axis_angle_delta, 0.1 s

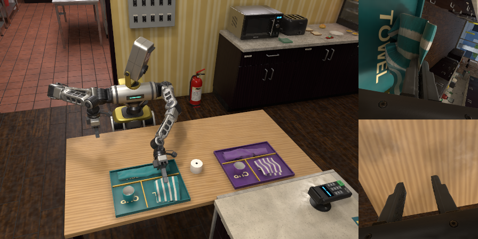R 378 -269 157, 0 0 -100, 100 1 0, 40. L 762 37 83, 86 0 -51, 51 0 86, 3. Base. Camera 1707 -229 1178, -77 26 -58, 29 95 4

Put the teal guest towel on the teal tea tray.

right position: 0.0 0.0 0.0
left position: -1.2 0.1 -1.3; rotation: -0.01 1.00 -0.01 4.7; gripper: 0.3
